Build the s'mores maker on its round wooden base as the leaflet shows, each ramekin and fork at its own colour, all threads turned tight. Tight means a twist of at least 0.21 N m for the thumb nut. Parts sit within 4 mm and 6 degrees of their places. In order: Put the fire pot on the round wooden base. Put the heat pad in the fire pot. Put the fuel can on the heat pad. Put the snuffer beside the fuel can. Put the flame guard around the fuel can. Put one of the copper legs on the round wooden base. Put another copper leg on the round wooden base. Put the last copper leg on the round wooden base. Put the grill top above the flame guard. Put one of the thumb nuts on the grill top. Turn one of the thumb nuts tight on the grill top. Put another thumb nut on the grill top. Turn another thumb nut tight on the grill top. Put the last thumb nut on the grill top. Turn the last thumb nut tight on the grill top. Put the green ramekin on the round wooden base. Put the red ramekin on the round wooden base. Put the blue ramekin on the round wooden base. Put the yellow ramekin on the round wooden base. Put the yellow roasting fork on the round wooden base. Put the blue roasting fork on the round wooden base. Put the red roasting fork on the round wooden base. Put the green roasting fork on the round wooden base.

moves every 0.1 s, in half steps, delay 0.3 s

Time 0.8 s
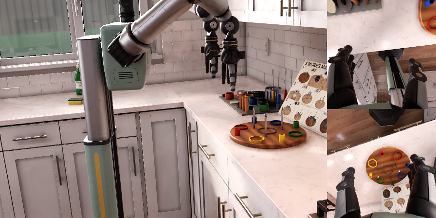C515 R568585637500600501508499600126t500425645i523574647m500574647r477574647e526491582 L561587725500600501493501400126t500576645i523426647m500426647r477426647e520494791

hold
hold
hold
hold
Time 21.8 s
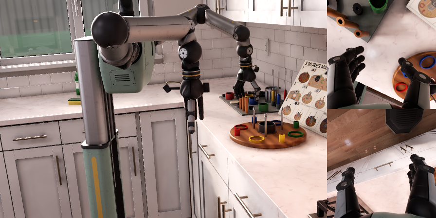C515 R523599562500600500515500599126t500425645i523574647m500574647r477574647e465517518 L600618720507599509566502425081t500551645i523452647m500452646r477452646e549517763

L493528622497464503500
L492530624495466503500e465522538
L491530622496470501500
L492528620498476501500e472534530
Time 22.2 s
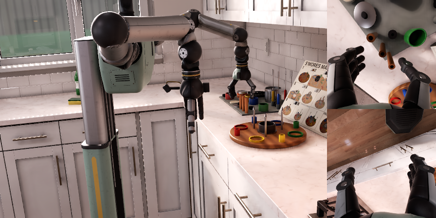C515 R523598562500600500515500599126t500425645i523574647m500574647r477574647e465517518 L598623747501600506587502452081t500551645i523452647m500452646r477452646e539524778

L490528619498478501500e477532523
L491524599498482499500e489526512
L492516570498486499500e494522507
L495508536e497518505
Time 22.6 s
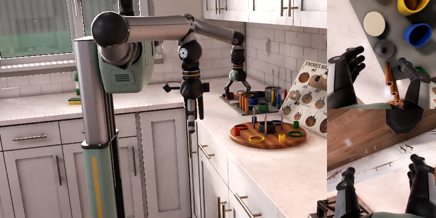C515 R523598562500600500515500599126t500425645i523574647m500574647r477574647e465517518 L597630775498600502596503473081t500551645i523452647m500452646r477452646e532530786

hold
hold
L499496498
L498500499
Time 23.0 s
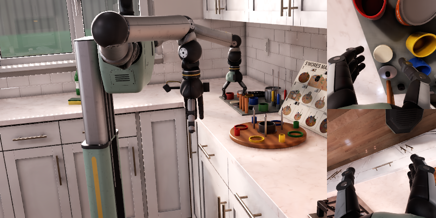C515 R523598562500600500515500599126t500425645i523574647m500574647r477574647e465517518 L596634791497600500599503483081t500551645i523452647m500452646r477452646e529535789

L501512498
L503524497500498500500
L503526497
L501524498
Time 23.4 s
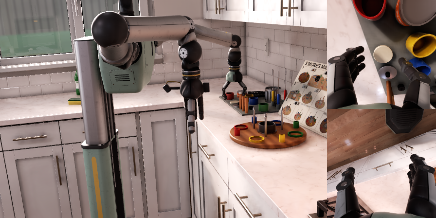C515 R523598562500600500515500599126t500425645i523574647m500574647r477574647e465517518 L596634791497600500598503483081t500551645i523452647m500452646r477452646e529535789

L499514498
hold
hold
hold
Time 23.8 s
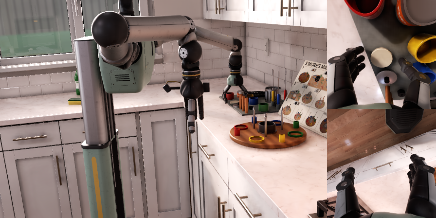C515 R523598562500600500515500599126t500425645i523574647m500574647r477574647e465517518 L597640791497600500599503484081t500551645i523452647m500452646r477452646e531537787

Lt500497500i500501500m500502500r500502500
Lt500494500i500505500m500506500r500506500
Lt500491500i500508500m500509500r500509500
Lt500488500i500511500m500511500r500511500
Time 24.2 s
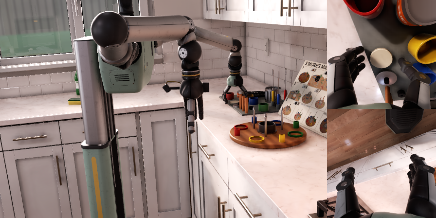C515 R523598562500600500515500599126t500425645i523574647m500574647r477574647e465517518 L597640791498600500599502484080t500550645i523452647m500452646r477452646e531537788

Li500511500m500512500r500511500
Lt500490500i500512500m500511500r500511500
Lt500489500i500505500m500505500r500505500
Lt500489500i500505500m500504500r500505500
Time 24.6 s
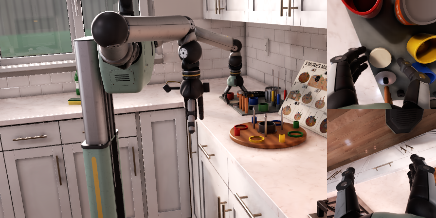C515 R523598562500600500515500599126t500425645i523574647m500574647r477574647e465517518 L598640790499600500599501484068t500546645i523459647m500460646r477460646e531537788

Lt500498500i500501500m500501500r500501500
Lt500496499i500503499m500504499r500502499
Lt500496499m500505499
Lt500493499i500503499m500506499r500503499
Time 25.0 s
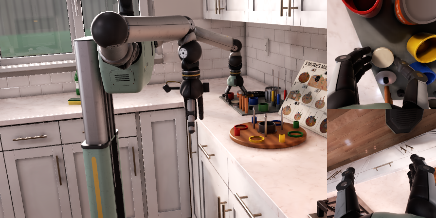C515 R523598562500600500515500599126t500425645i523574647m500574647r477574647e465517518 L598640790499600500599501484052t500538645i523469647m500468647r477469646e531537788

hold
Li500502500
Lr500501501
L494498498501502502500
L494474484502510501500i500501500
L499446465500522500500t500493500m500507500r500501500
L503420443500532500500i500501500m500508499
L503408426501538498500i500501500r500502500
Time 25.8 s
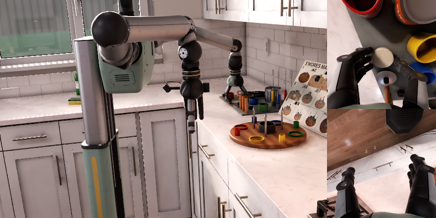C515 R523598562500600500515500599126t500425645i523574647m500574647r477574647e465517518 L597640790498600500599502483051t500538644i523473646m500468646r477473646e531537787

L502410412501544498500i500502500m500509498e507458489
L503420402500548500500e518458480
L508438389498550499500e531464469
L510460381498550499500
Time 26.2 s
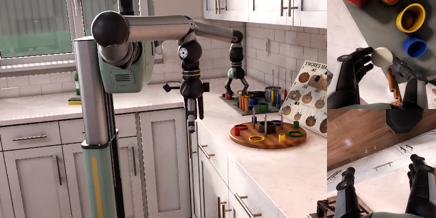C515 R523598562500600500515500599126t500425645i523574647m500574647r477574647e465517518 L598625779499600501593501462051t500536645i523473646m500467647r477474646e529531789

L511480377499550502500
L511492373499552502500
L511500371500550500500
L510506374500548500500t500493499m500502500e557486426
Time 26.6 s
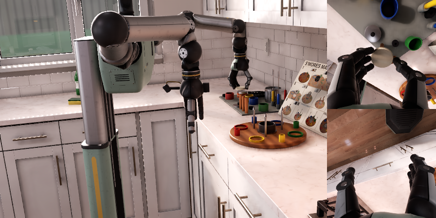C515 R523598562500600500515500599126t500425645i523574647m500574647r477574647e465517518 L600612755501600501572500431051t500536645i523474646m500468647r477475646e534523783

L510510376498548501500t500498500i500496500m500496501r500496500e554488421
L511512379498548501500e550494418
L505508427500530500500i500497501
L500502477
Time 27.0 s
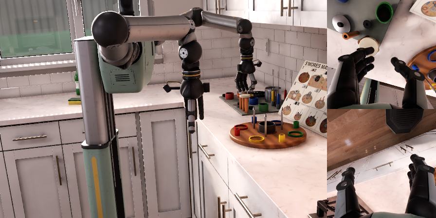C515 R523598562500600500515500599126t500425645i523574647m500574647r477574647e465517518 L602612727500600502541502409038t500531644i523475646m500475645r477475646e546520769

hold
hold
L496498522500482500500t500503500i500497499m500497500r500497500
L496498538500462500500t500507500i500494499m500494500r500494500
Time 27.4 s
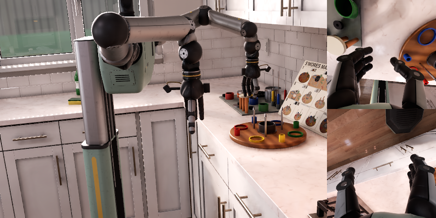C515 R523599561500600500515500599126t500425645i523574647m500574647r477574647e465517518 L604614710500600502519502402041t500530645i523471647m500471646r477471646e553519757

L494500554500448500500t500510500i500491500m500490500r500491500e483494527
L492500564500440500500t500512500i500489500m500489500r500489500e480492530
L492498570500434500500t500511500i500490500m500490500r500490500
L491500574500430500500t500507500i500493500
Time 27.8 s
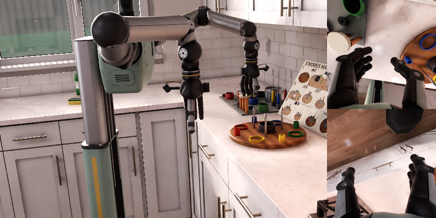C515 R523599562500600500515500599126t500425645i523574647m500574647r477574647e465517518 L604613714500600502533502405045t500532645i523469646m500469646r477469646e551520760

L492500572502432501500
L493498566502436501500
L494498556500444500500
L495498544500456500500
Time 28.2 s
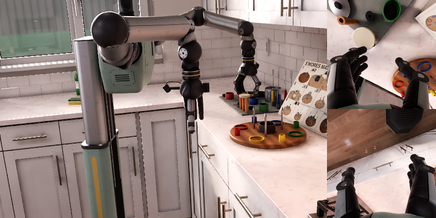C515 R523598562500600500515500599126t500425645i523574647m500574647r477574647e465517518 L602614729499600501574502433068t500544645i523458646m500458646r477457646e546520769

L495498526500476500500
hold
hold
hold
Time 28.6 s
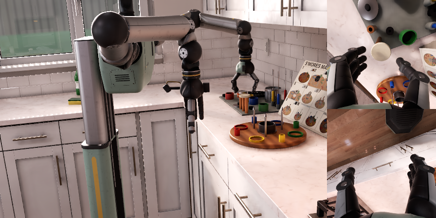C515 R523598562500600500515500599126t500425645i523574647m500574647r477574647e465517518 L601614742498600500595502469071t500545645i523456646m500457646r477456646e541523776

L498512499
L499526498
L499530498
L498524499
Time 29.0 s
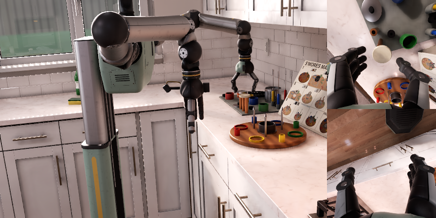C515 R523598562500600500515500599126t500425645i523574647m500574647r477574647e465517518 L601614743498600500596502472071t500545645i523456646m500457646r477456646e541523777

L498512499
hold
hold
hold
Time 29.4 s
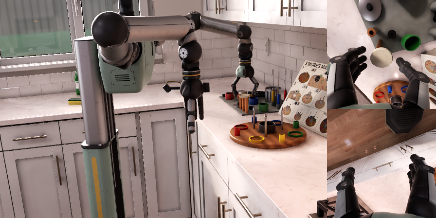C515 R523598562500600500515500599126t500425645i523574647m500574647r477574647e465517518 L602619742498600500596502472071t500545645i523456646m500457646r477456646e542526776

L498500501t500496500i500504500m500504500r500504500
Lt500492500i500507500m500507500r500507500
Lt500489500i500510500m500510500r500510500
Lt500488500i500511500m500511500r500511500
Lt500498500i500501500m500501500r500501500
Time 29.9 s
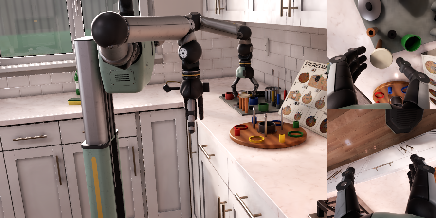C515 R523598562500600500515500599126t500425645i523574647m500574647r477574647e465517518 L602620742498600500596502472070t500545645i523457647m500457646r477457646e542526776

Lt500496500i500502500m500502500r500502500
Lt500495499m500503500
Lt500493499i500503500m500506500r500503500
Li500503499m500506499
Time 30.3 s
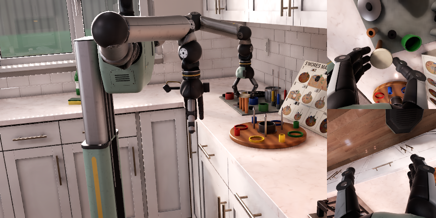C515 R523598562500600500515500599126t500425645i523574647m500574647r477574647e465517518 L602620742498600500596502472053t500535645i523467647m500465647r477467646e542526776

Li500503499m500507499r500503499
Li500503500m500508499r500503500
Lt500494499
hold
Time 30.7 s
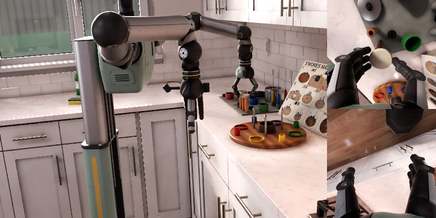C515 R523598562500600500515500599126t500425645i523574647m500574647r477574647e465517518 L602620742498600500596502472051t500534645i523469646m500464647r477468646e542526776

L500488485500510500500e510486484
L504468462500526500500
L508460430500542500500
L509470403500556500500
L509486387500566500500
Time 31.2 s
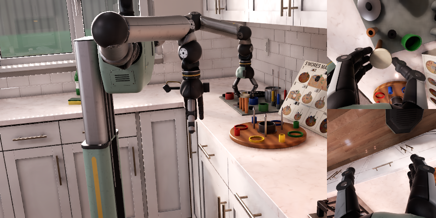C515 R523598562500600500515500599126t500425645i523574647m500574647r477574647e465517518 L602620741498600501595502469051t500534645i523471646m500464647r477471646e542525775

L507496378500572500500
L506504375500576500500
L506508375500578500500e543488400
L504512373498582499500e538492392
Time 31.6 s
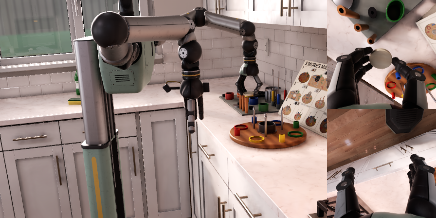C515 R523598562500600500515500599126t500425645i523574647m500574647r477574647e465517518 L604614722498600502575502434051t500533645i523471646m500464647r477471646e549520764

L505514377498580499500e530498392
L503518377498578499500
L503520379498574499500
L498524380500572500500
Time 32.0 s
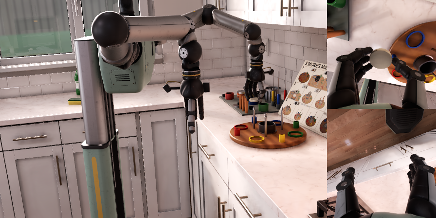C515 R523599562500600500515500599126t500425645i523574647m500574647r477574647e465517518 L606616694499600503525503403051t500533645i523471646m500464647r477471646e558518742

L499524386500564500500
L497524400498556499500
L494524422499546498500
L496516453499530498500
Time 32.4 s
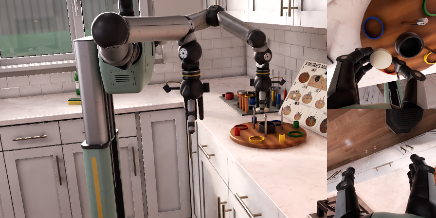C515 R523599562500600500515500599126t500425645i523574647m500574647r477574647e465517518 L607621666500600503468503405051t500533645i523471646m500464647r477471646e562519717

L497506481498514499500i500501500m500509499r500501500
hold
hold
hold
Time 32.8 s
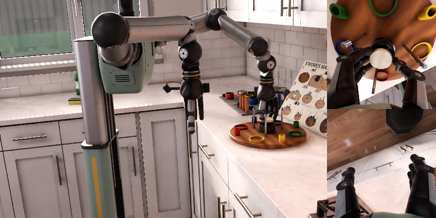C515 R523599561500600500515500599126t500425645i523574647m500574647r477574647e465517518 L606626648501600503437503422051t500533645i523471646m500464647r477471646e561523700

hold
L499502504
L499506504
L498508506
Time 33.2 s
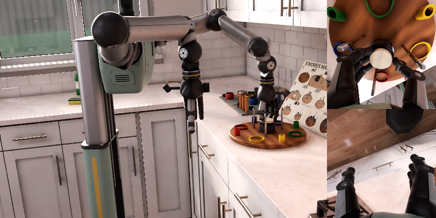C515 R523599562500600500515500599126t500425645i523574647m500574647r477574647e465517518 L606626648501600502436503423051t500534645i523471646m500465647r477471646e561523700

L498508506
hold
hold
hold
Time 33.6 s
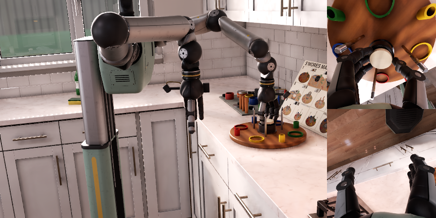C515 R523599562500600500515500599126t500425645i523574647m500574647r477574647e465517518 L606627648501600502436503423051t500534645i523471646m500465647r477471646e561524700

L498502501500500500500t500495500m500506500
Lt500498500m500502500
Lt500501500m500499500r500499500
Li500499500
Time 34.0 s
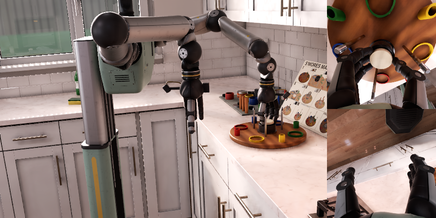C515 R523599562500600500515500599126t500425645i523574647m500574647r477574647e465517518 L606628648502600502437503423051t500534645i523472646m500465647r477471646e561524700

Lt500501500i500498500m500499500r500498500
L497502503t500501500m500499500r500498500
Lt500503500i500495500m500496500r500496500
Lt500508500i500489500m500492500r500490500
